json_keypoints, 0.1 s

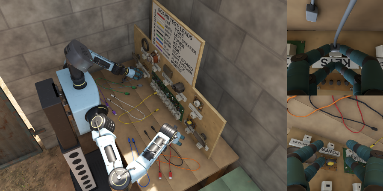R 418 -359 198, 41 24 -88, -50 86 0, 40, tips 18 -28 131, 19 28 131, -19 28 131, -19 -28 131. L 541 290 80, 82 -4 -57, 3 100 -1, 11, tips 18 14 130, 19 -14 131, -19 -5 130, -19 6 130. Base. Camera -48 -882 1318, 31 59 -75, 88 -47 0
{"right": {"points": [369.0, -387.1, 304.3, 433.0, -384.5, 198.5, 402.8, -332.6, 198.5], "thumb": [18.3, -28.3, 131.2], "index": [18.6, 28.0, 131.2], "middle": [-18.6, 27.8, 131.1], "ring": [-18.6, -27.7, 131.1]}, "left": {"points": [442.4, 294.7, 148.3, 541.7, 306.0, 80.0, 540.6, 274.8, 80.4], "thumb": [18.5, 13.5, 130.1], "index": [18.6, -13.9, 130.7], "middle": [-18.6, -4.9, 129.5], "ring": [-18.6, 5.6, 129.9]}, "base": [0.0, 0.0, 0.000]}

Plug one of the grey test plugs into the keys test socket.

{"right": {"points": [369.0, -387.1, 304.3, 433.1, -384.5, 198.5, 402.8, -332.5, 198.5], "index": [18.6, 27.7, 131.2], "middle": [-18.6, 28.1, 131.2], "ring": [-18.6, -27.9, 131.2]}, "left": {"points": [453.6, 294.7, 148.8, 552.7, 300.4, 80.6, 552.0, 280.4, 80.8], "thumb": [18.5, 1.8, 125.0], "index": [18.6, 6.1, 120.8], "middle": [-18.6, 11.4, 120.3], "ring": [-18.6, -11.8, 120.6]}, "base": [-0.1, 0.0, 0.000]}
